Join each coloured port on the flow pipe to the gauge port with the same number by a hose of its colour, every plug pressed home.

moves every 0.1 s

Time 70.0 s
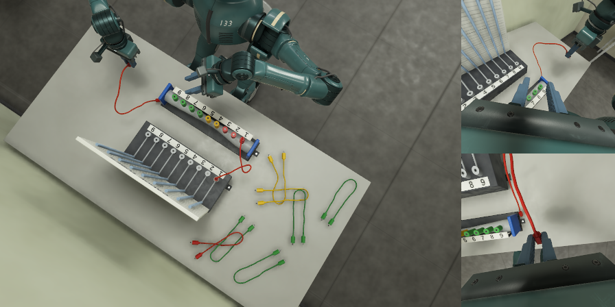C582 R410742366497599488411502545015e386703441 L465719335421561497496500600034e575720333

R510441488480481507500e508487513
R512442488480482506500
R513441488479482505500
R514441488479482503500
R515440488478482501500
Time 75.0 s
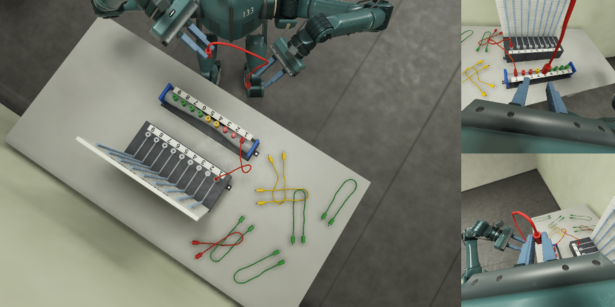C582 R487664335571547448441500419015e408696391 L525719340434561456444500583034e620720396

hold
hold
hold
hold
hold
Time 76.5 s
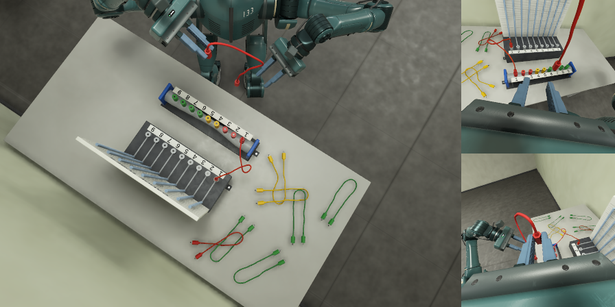C582 R487664335571547448441500419015e408696391 L525719340434561456444500583034e620720396

hold
hold
hold
hold
hold
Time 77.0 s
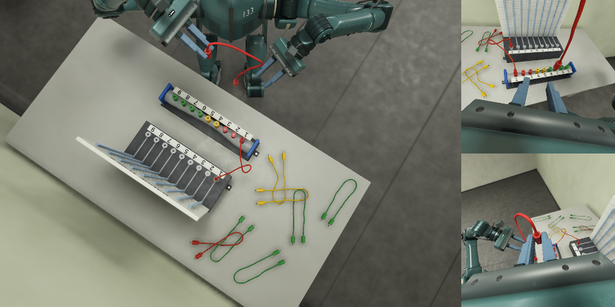C582 R487664335571547448441500419015e408696391 L525719340434561456444500583034e620720396

hold
hold
hold
hold
hold
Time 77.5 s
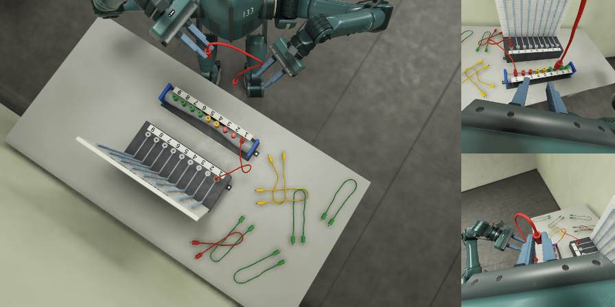C582 R487664335571547448441500419015e408696391 L525719340434561456444500583034e620720396

hold
hold
hold
hold
hold
hold
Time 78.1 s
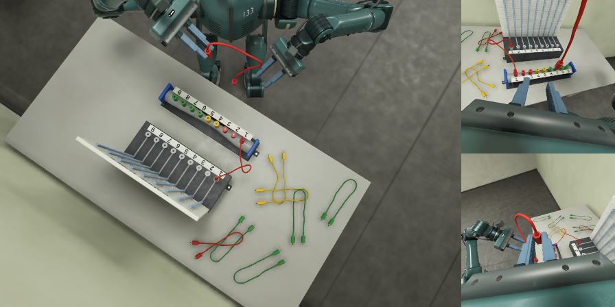C582 R487664335571547448441500419015e408696391 L525719340434561456444500583034e620720396

L495498502500503501500
L488496504500506502514
L478495505499509503500
L471495505499511504500
L470499503499510504500
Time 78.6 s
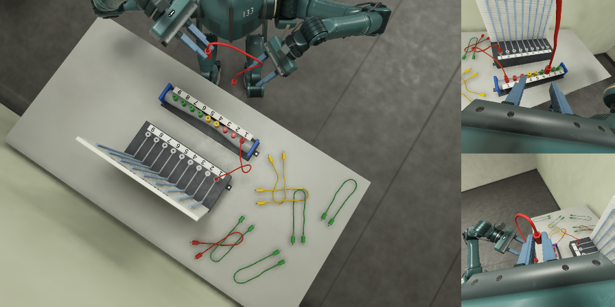C582 R487664335571547448441500419015e408696391 L516717342427558465455498589048e616719391

L474502501499508504500
L481504499
L489505498
L495504499500501500500
hold
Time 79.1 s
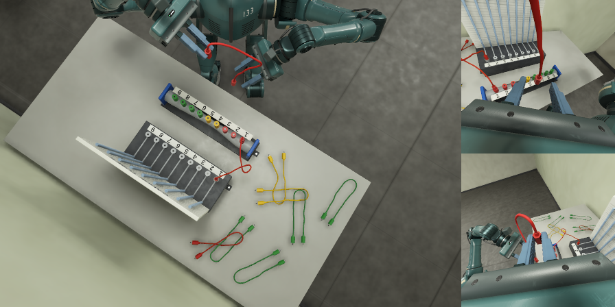C582 R487664335571547448441500419015e408696391 L507719342422556470462498593048e613719386

L501500499500500500500
L501499500500499500486
hold
L500500500
hold
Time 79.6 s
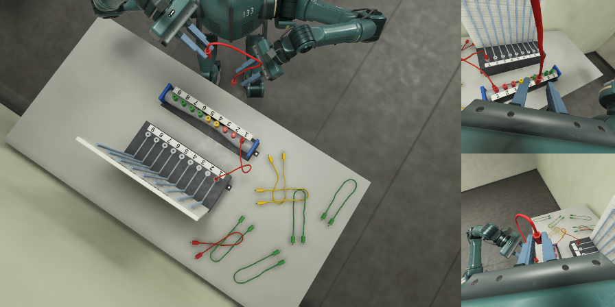C582 R487664335571547448441500419015e408696391 L507719342423556470462498592034e613719386

hold
hold
L497502499
L493505498
L489508496500501500500
L487509496501501501500e493497494
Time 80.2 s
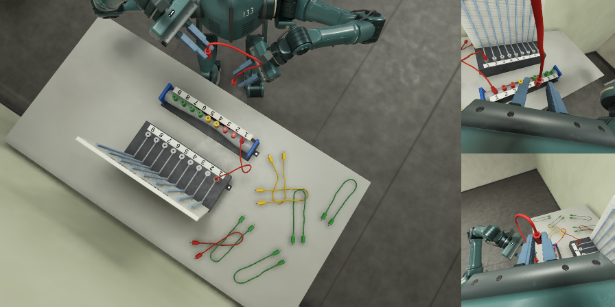C582 R487664335571547448441500419015e408696391 L504721341422556470462498593034e611718384

L489508496
L492505498
L496503499
hold
hold
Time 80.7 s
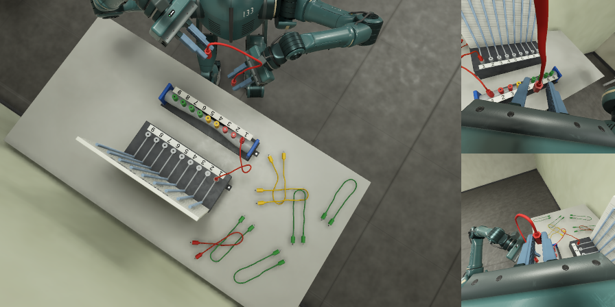C582 R487664335571547448441500419015e408696391 L501723339422555471463496593034e609718383

L500500500499500500466
hold
hold
hold
hold
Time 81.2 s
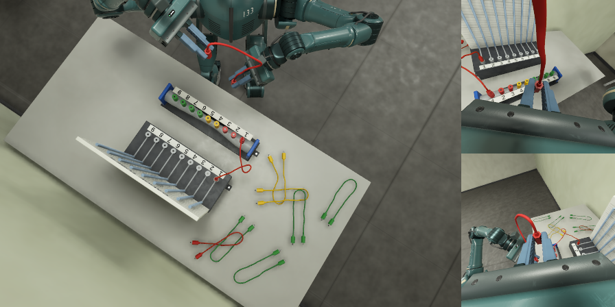C582 R487664335571547448441500419015e408696391 L501723339422555470463497593015e609718383

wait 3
R499504497 L501502499
R497510492 L502504497501499499500
R494519484 L502508495501498499500
R492527478 L502511493500498499500
R489536470 L504516490500497499500
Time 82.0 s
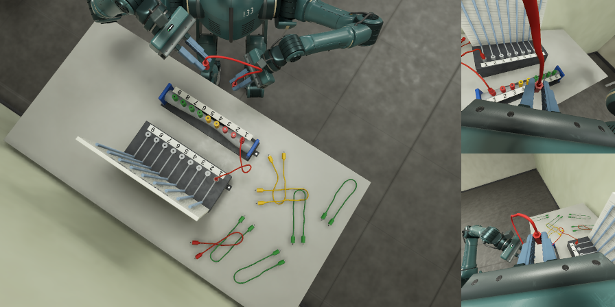C582 R484672328571547448441500419015e404700389 L502726338423556469461497592015e610718383

R487542465 L504518489500496499500
R486545462 L504519488500496499500
R486547461 L505520488500496498500
R486549462 L505520488500496498500
R486550463e490526490 L505520488500496498500
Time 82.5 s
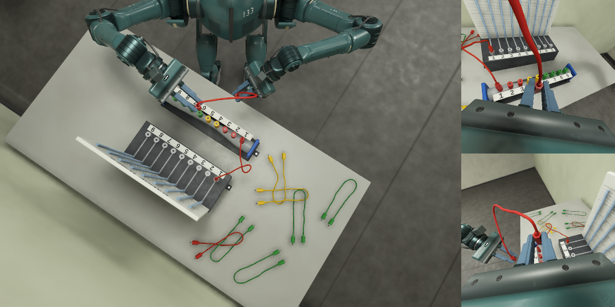C582 R477697308572547448441500419015e397715381 L504737331427558463454498589015e611721382

R487551466499499500500e491525492 L505521487500496499500
R489553470 L505521487500497499500
R490556474 L506522488500497498500
R491557477 L505522488500497499500e500502499
R493557480 L505523489500497499500e500504498
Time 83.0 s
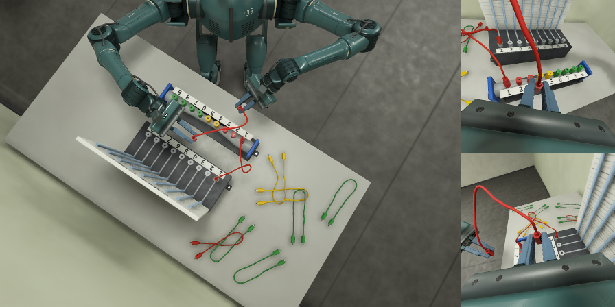C582 R471726292572546448442499418015e392730377 L507749324431560459448499586015e611724381

R493559482 L505523488500497499500e500506497
R492559482 L505525488500497499500
R493555483 L504523489500498499500
R494547486 L504519491500498499500
R496538488 L504515492500498499500
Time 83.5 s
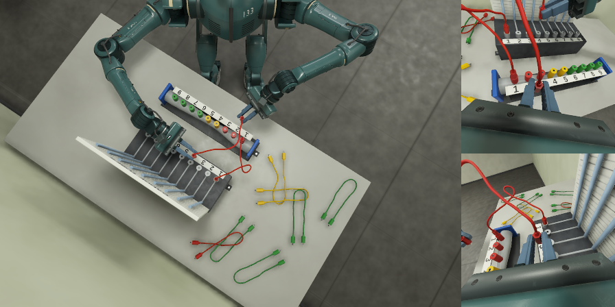C582 R467757283572546449442500418015e391745375 L509761318434561456444500583015e611727379

R497523493 L502510495
R499514496 L501506497
R499506498 L501502499
R500503499 L501501499
R500502499
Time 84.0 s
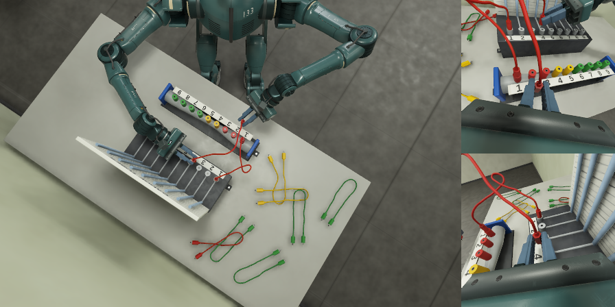C582 R466764280572546449442499418015e392749374 L510764316435561455444500583015e611729378

hold
hold
hold
R503500497 L497501498
R507501494 L495501494
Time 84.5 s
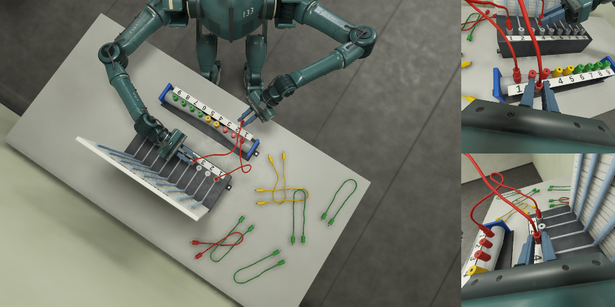C582 R467765279572546449442499418015e392749373 L509765315435561455444500583015e610729378

R512503488 L491501488500499500500
R517503483 L487501485
R520504481500501500500 L486502483
R520504482 L487503483
R514505486 L490504488
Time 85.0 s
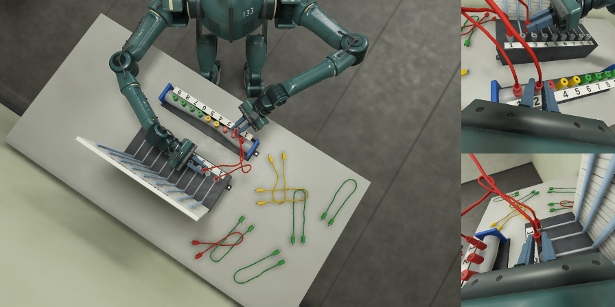C582 R476767270572546448442500419015e402750366 L503766307435562455443500582015e603729371

R508506491 L493505493
R503506497 L497506497e496499497
R501507499 L500508499e499500499
R500510500500500501500 L500510500e499501499
R500514500 L500513500501500499500
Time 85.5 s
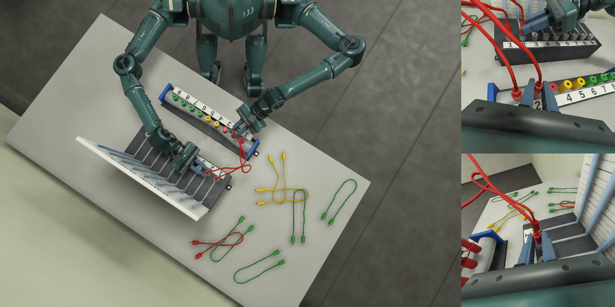C582 R478770269572545447442499419015e405752364 L501769306435561454443501582015e601729369

R500519500502500502500 L500516500
R500522500 L500521500502500498500
R500524500 L500522500503500497500
R500522500503499503500 L500520500
R500523500
hold
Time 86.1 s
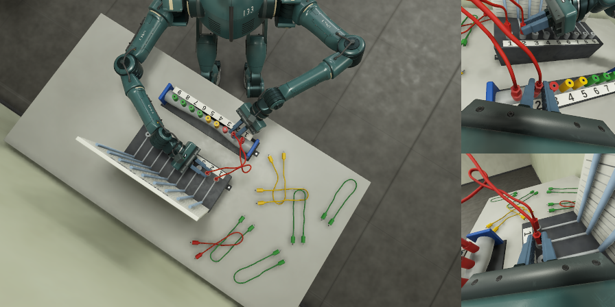C582 R478771269572544447441498419015e405753364 L501771306435560454443501582015e601730369

hold
R500526500504499504500 L500522500
R500528500 L499524500
R500529500505499504500
L499523500
L500518500
L500511500503501498500
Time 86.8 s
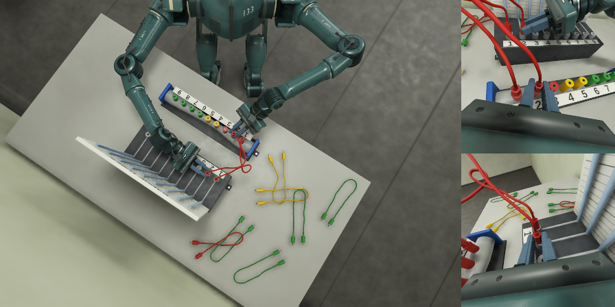C582 R478771269572544446441498419015e405754364 L501771306435560453443501582015e601730369

R500529500505499505500 L500504500
L500499500502500499500
R500529500 L500497500
hold
hold
R500532500 L500499500
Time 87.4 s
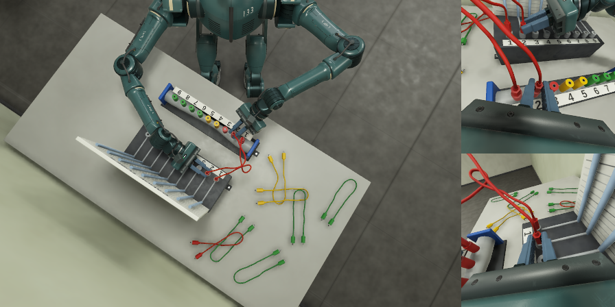C582 R478771269572544447442498419015e405754364 L501771306436561454443501582015e601730369

R500534500 L500500500
hold
hold
hold
R501525500e504497497
R501516500504499504500
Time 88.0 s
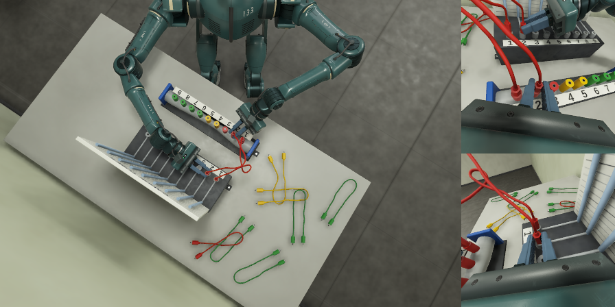C582 R478771269572545447442498419015e405753364 L501771306436561454443501582015e601730369

R501507500503500503500
R501499500502500501500
R501497500
hold
hold
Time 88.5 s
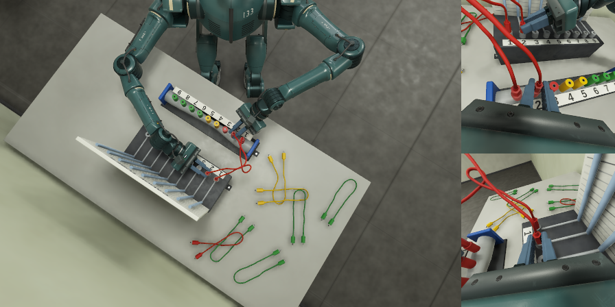C582 R478771269571547448442500419015e406751364 L501771306436562455443500582015e601730369

R500494501
R500491501
R498487503
R494485507
R487491513
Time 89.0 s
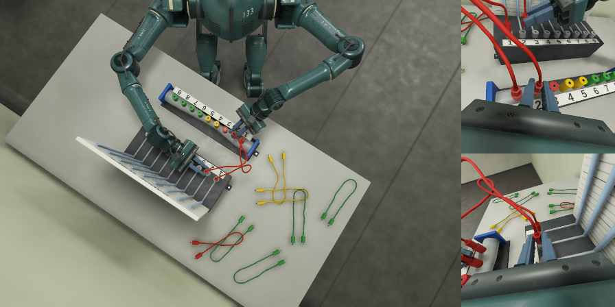C582 R477766271572546448441499419015e404749365 L501771306435562455443500582015e601730369

R483500515
R482500517500499500500
R483500517
R487501512
R492500508
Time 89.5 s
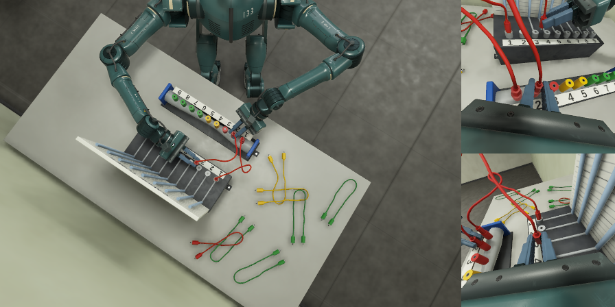C582 R468766278572546448442499419015e394749372 L501771306436562455443500582015e601730369

R496500504
R498500502
hold
R499501501
hold
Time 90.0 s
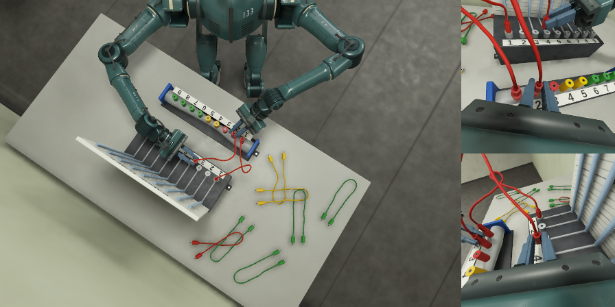C582 R467766280572546448442499418015e392749373 L501771306436562455443500582015e601730369

hold
hold
R503500497
R506500494
R510501490
R513501487
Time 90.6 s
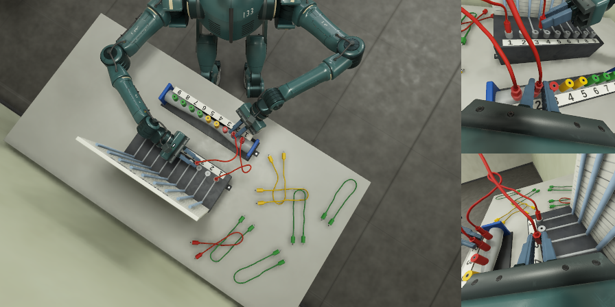C582 R470766277572546449442499418015e395749371 L501771306436562455443500582015e601730369

R516502484
R517502483
R515503487
R510505491
R505506495
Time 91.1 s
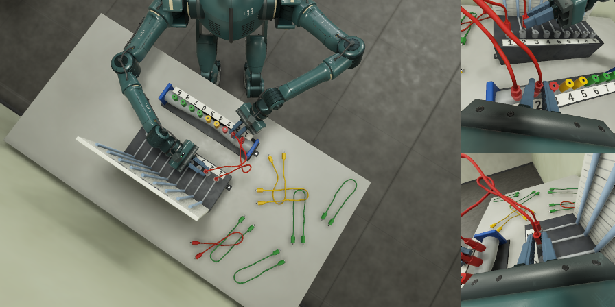C582 R477767270572546449442499418015e405750365 L501771306435562455443500582015e601730369

R501506498
R500507499
R500509499
R500513500501500501500
R500518500502500502500
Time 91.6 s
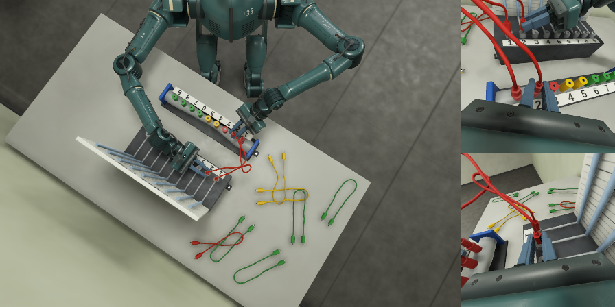C582 R478769269573545448442499418015e405752364 L501771306435561455443501582015e601730369

R500522500
R499524500503500503500
R499523500
R499525500503500504500
hold
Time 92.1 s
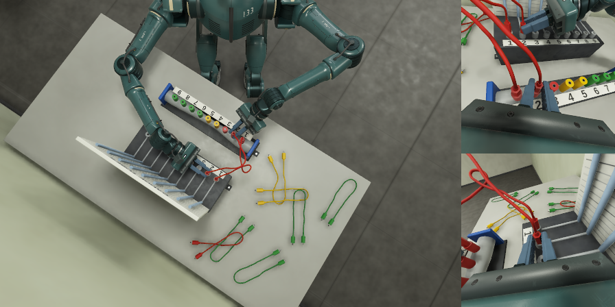C582 R478771269573544447442499419015e405753364 L501771306436561454443501582015e601730369

hold
R500528500
R501530499504500505500
R501531499
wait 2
R501523499504499504500
R501515499504499503500
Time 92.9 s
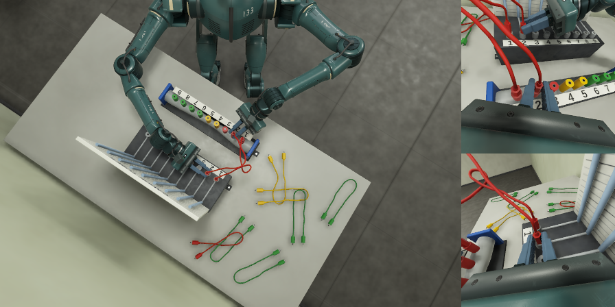C582 R478771269572544447442499419015e405753364 L501771306436561454443501582015e601730369

R501506500503499502500
R501499500501500501500
R501497500
hold
hold
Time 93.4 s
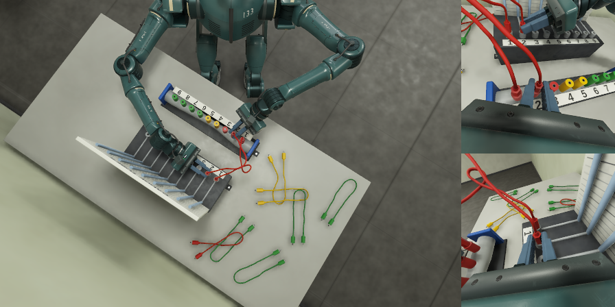C582 R478771269572547448442500419015e406752364 L501771306435562455443500582015e601730369

R501499500500500499512 L501500500500500500512
R501500500
hold
R499502500
R498499501 L501499501
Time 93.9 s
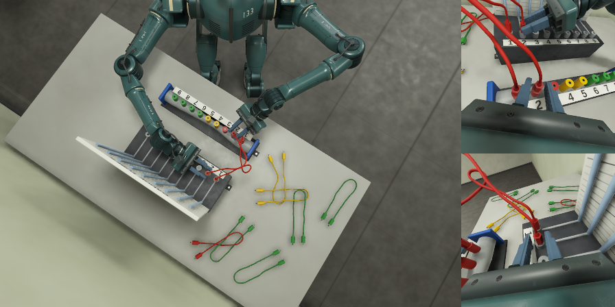C582 R478771269572546448442500419027e406752364 L502770306435562455443500582027e601730369

R496497503 L502497502
R494493505 L504492503
R491489506500500500507 L507488505e506494506
R488480508 L510481507e509492509
R486470510 L512474508500500500507e510492511
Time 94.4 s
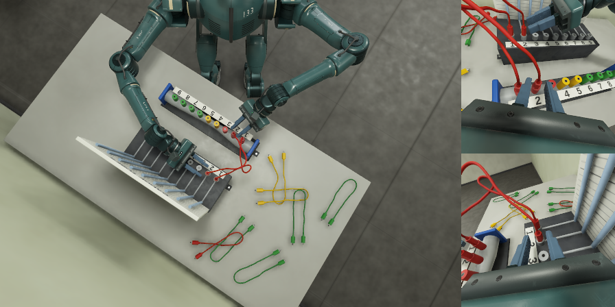C582 R474765271572546448442500419034e402749366 L505765308436562455443500582027e604728372

R485461511 L513466509e511491514
R484455513 L514459511e510489515
R486452519500499501500 L516453514e511488517
R490455526 L517452518
R495462535501500502500 L518454525
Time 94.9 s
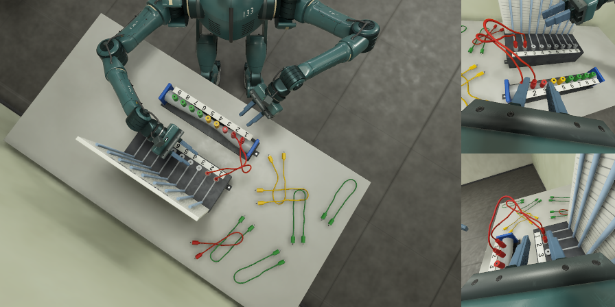C582 R467742281572547449442499418034e395738373 L513742315435561455443500582034e610722381

R499469544502500503500e481478523 L519458532
R503476552503500504500e480480526 L519464538500501500500
R506481558503500504500e480483528 L518470541
R507484560503500504500e483486527 L515477537
R507484560504499504500e486488525 L512482530
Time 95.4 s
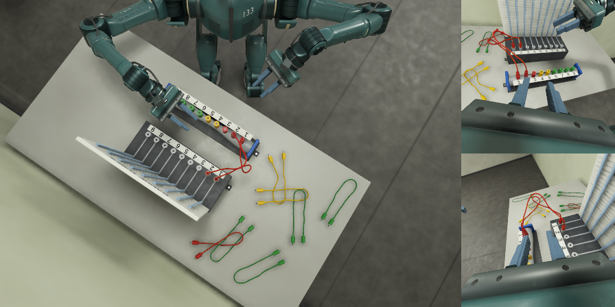C582 R469729310568554450441499419034e384728387 L523724335435561455443501582034e619720394

R508484560504499504500e489488523 L508488521
R508485557503500504500 L505493513
R506487550503500503500 L502497506
R505489540503499502500 L501499501
R504492528502499502500
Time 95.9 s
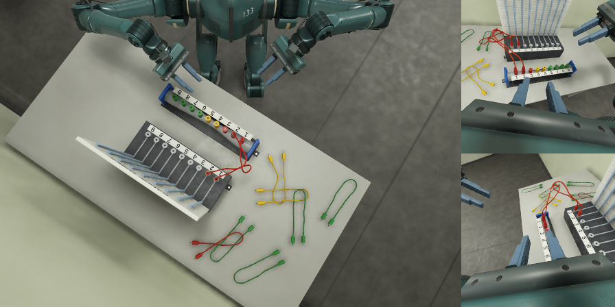C582 R472721338565560453441500419034e380723398 L526720342435561455444500583034e621720398

R503496517
R501498507
hold
hold
hold
B500501499
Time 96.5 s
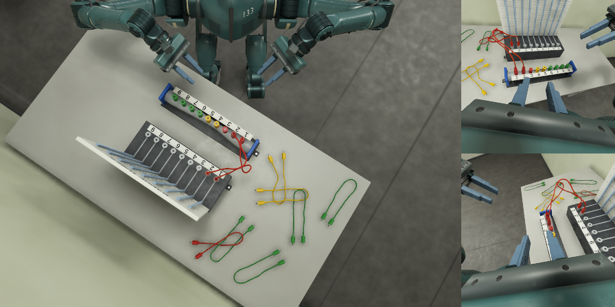C582 R473720342564561454441500419034e380722399 L526720342435561455444500583034e621720398

B502503495
B504507490
B505511485
B507515480
B509518475
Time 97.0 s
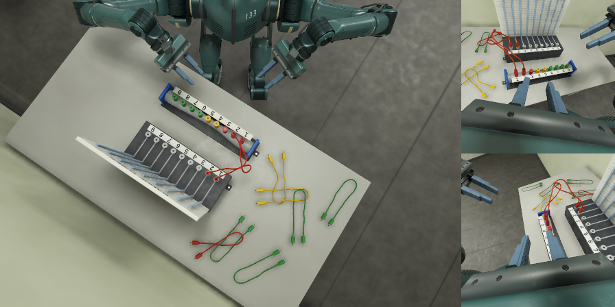C582 R473720342562561451438500421034e382722402 L526720339433561458447500585034e623720390

B511522470
B512525466
B514528462
B515529459
B516531456
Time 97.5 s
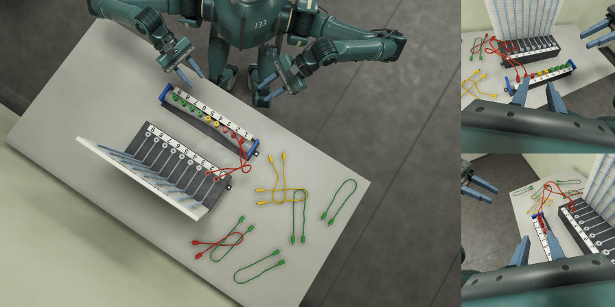C582 R473720338555561443428500431034e391722410 L525720328428561468459500591034e628720366

B517533453
B519535450
B519537449
R500500500501500500500 B519537449
B520538447
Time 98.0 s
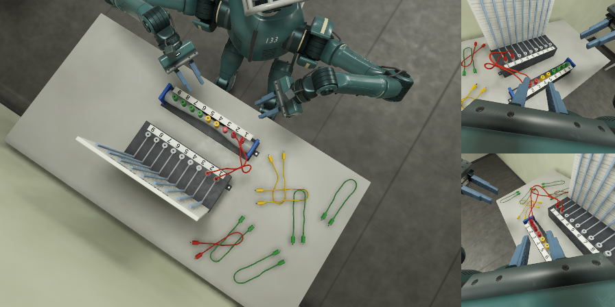C582 R472720334543561434416500445034e406722420 L522720314423561482477500597034e630720332

B520537447
R500501499 B519536449
B519536449
B518535451
B517534453
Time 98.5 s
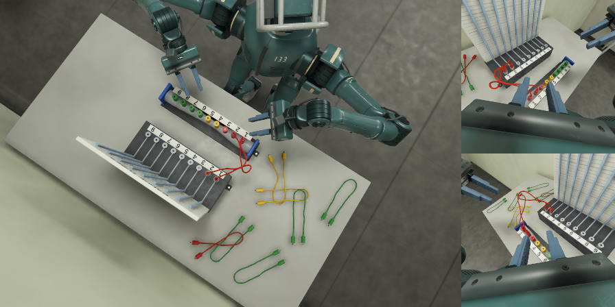C582 R471720330529562427407500463034e422722427 L515720301421561497496500600034e625720297

B516532456
B515529459
B514527463
B513524466
B511521470
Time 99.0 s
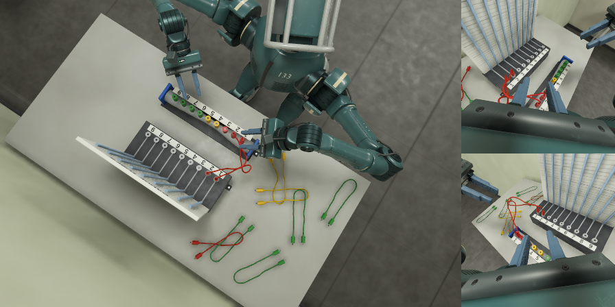C582 R469720327518562423403500477034e436722430 L509720291422561509512500599034e617720271

B509518475
L500500501 B507515480
B505511485
B503507490
B501503495
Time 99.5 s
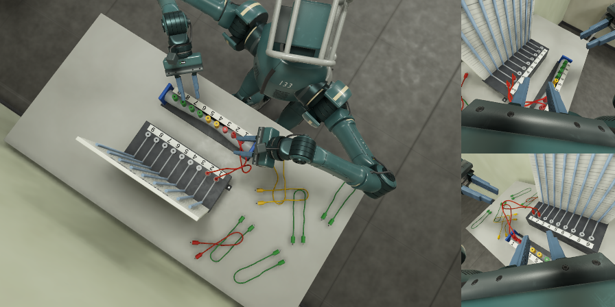C582 R468720325513562422401500484034e442722431 L505720288422561515519500598034e612720260

hold
hold
hold
L503503496500501500493
L507506490500502500500
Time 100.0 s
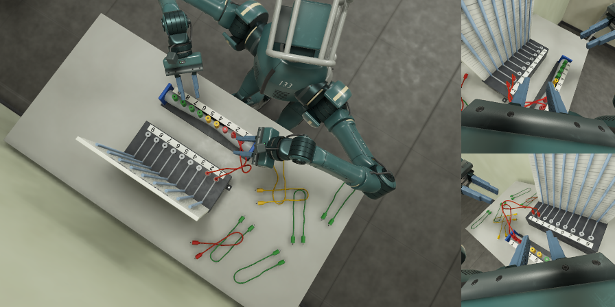C582 R468720326512562422401500485034e443722431 L505720287423561515520500598031e612721259

L514510481500503500500
L519515474500504500500
L525520465501506500500
L530524459500507499500
L531526456500508499500
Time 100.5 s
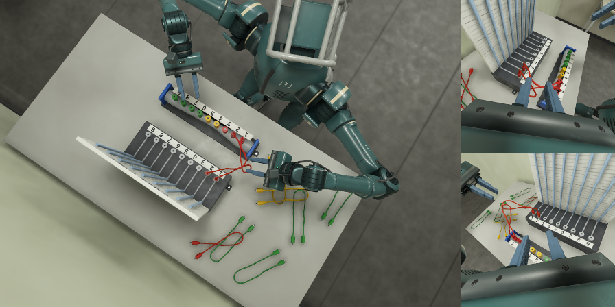C582 R468720326512562422401500485034e443722431 L517729271424562522528500596027e623734259

L527527456500508499500
L519530456499508498500
L510533457498508496500e498505498
L499536458497508493500e485495493
L489538458495508490500e472492488
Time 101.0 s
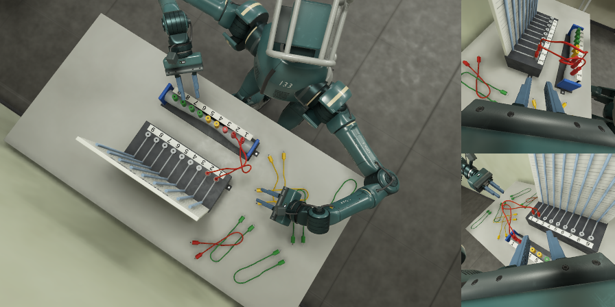C582 R468720326512562422401500485034e443722431 L525746247432566532543500590027e624740258

L483541458492507486500
L481543457490507483500
L482540459487507479500
L484539461485506477500
L485537464486505479500
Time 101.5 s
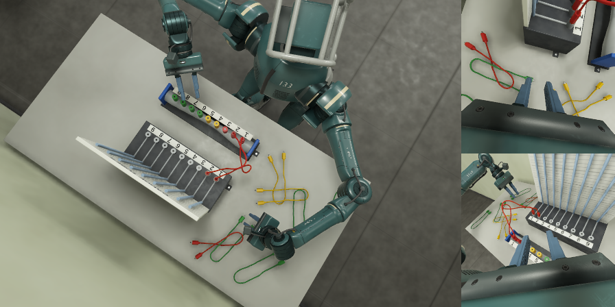C582 R468720326512562422401500485034e443722431 L516768224463590524554500584027e598735251

L485536466488504482500
L486532472491502487500
L488527479494501493500
L491519485496500497500
L494513490498500499500
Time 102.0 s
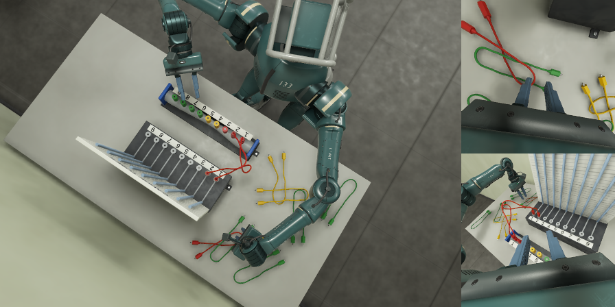C582 R468720326512562422401500485034e443722431 L509784211483598513558499582027e576737252

L497507496
L498502499
hold
hold
L500505499
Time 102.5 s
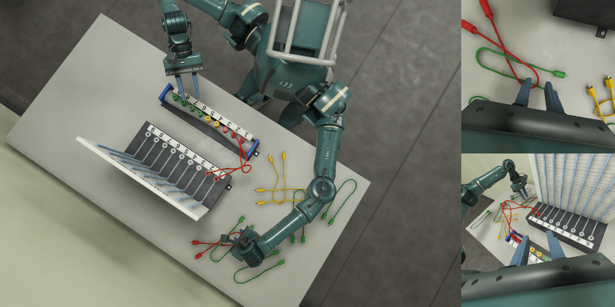C582 R468720326512562422401500485034e443722431 L508786210483598512558500582027e574738252

L499510498500499500500
L498516498
L498519499500499500500
L498519500
L498516501
